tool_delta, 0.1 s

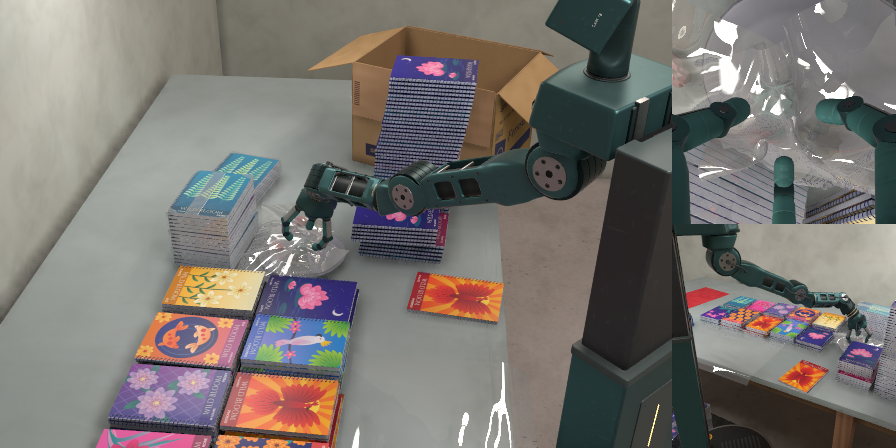R -90 1159 1741, -28 94 17, -26 10 -96, 59, tips 0 -39 153, 32 19 152, -32 19 153. Camera 1215, -1 54 84, 100 1 0

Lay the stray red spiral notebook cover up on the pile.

R500500500500500500510t500496500i505503500m494503500
